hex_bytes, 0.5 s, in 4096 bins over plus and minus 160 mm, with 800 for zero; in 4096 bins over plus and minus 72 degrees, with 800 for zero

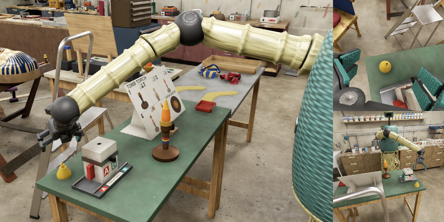R -383 542 928, -37 76 53, 82 0 57, 112. Camera 733, 0 41 91, 100 -1 0

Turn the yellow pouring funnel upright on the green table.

67881CB8F6FE81C9283B7
